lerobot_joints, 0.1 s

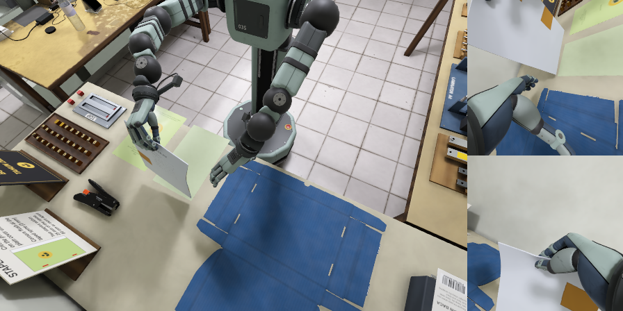R joints 95 9 108 50 34 16 -62, 749 46 1114, 38 56 -73, 88 1 47, 0, tips 11 34 105, 16 45 106, 4 45 106, -10 45 101. L joints 125 15 12 66 -4 -35 -42, 658 211 956, -6 6 -100, -82 57 8, 81, tips 13 31 89, 18 -110 90, 3 -111 91, -11 -111 88. Torso joints 684. Base. Camera 907 397 1606, -39 -28 -87, -48 87 -6
{"right_j1.pos": 95.2, "right_j2.pos": 8.7, "right_j3.pos": 107.7, "right_j4.pos": 49.5, "right_j5.pos": 33.5, "right_j6.pos": 16.1, "right_j7.pos": -62.1, "right_grip.pos": 0, "right_thumb_x.pos": 11.1, "right_thumb_y.pos": 34.4, "right_thumb_z.pos": 105.0, "right_index_x.pos": 15.5, "right_index_y.pos": 45.1, "right_index_z.pos": 105.9, "right_middle_x.pos": 3.6, "right_middle_y.pos": 45.4, "right_middle_z.pos": 106.1, "right_ring_x.pos": -10.1, "right_ring_y.pos": 44.6, "right_ring_z.pos": 100.7, "left_j1.pos": 125.1, "left_j2.pos": 15.0, "left_j3.pos": 12.0, "left_j4.pos": 66.0, "left_j5.pos": -3.8, "left_j6.pos": -35.1, "left_j7.pos": -41.7, "left_grip.pos": 100, "left_thumb_x.pos": 13.2, "left_thumb_y.pos": 31.0, "left_thumb_z.pos": 89.2, "left_index_x.pos": 17.7, "left_index_y.pos": -110.0, "left_index_z.pos": 89.6, "left_middle_x.pos": 3.2, "left_middle_y.pos": -110.6, "left_middle_z.pos": 91.3, "left_ring_x.pos": -10.7, "left_ring_y.pos": -111.3, "left_ring_z.pos": 88.1, "t1.pos": 684.2, "forward.pos": 0.0, "left.pos": 0.0, "turn_left.pos": 0.0}

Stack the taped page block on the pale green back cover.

{"right_j1.pos": 91.4, "right_j2.pos": 12.8, "right_j3.pos": 106.3, "right_j4.pos": 58.9, "right_j5.pos": 31.1, "right_j6.pos": 20.2, "right_j7.pos": -60.3, "right_grip.pos": 0, "right_thumb_x.pos": 14.6, "right_thumb_y.pos": 57.5, "right_thumb_z.pos": 94.6, "right_index_x.pos": 16.3, "right_index_y.pos": 31.2, "right_index_z.pos": 100.1, "right_middle_x.pos": 4.0, "right_middle_y.pos": 37.8, "right_middle_z.pos": 102.0, "right_ring_x.pos": -10.1, "right_ring_y.pos": 44.5, "right_ring_z.pos": 100.6, "left_j1.pos": 125.1, "left_j2.pos": 15.0, "left_j3.pos": 12.0, "left_j4.pos": 66.1, "left_j5.pos": -3.8, "left_j6.pos": -35.0, "left_j7.pos": -41.7, "left_grip.pos": 100, "left_thumb_x.pos": 13.3, "left_thumb_y.pos": 30.4, "left_thumb_z.pos": 89.1, "left_index_x.pos": 17.8, "left_index_y.pos": -109.9, "left_index_z.pos": 89.6, "left_middle_x.pos": 3.2, "left_middle_y.pos": -110.8, "left_middle_z.pos": 91.3, "left_ring_x.pos": -10.6, "left_ring_y.pos": -111.4, "left_ring_z.pos": 88.0, "t1.pos": 684.3, "forward.pos": 0.1, "left.pos": 0.0, "turn_left.pos": 0.0}
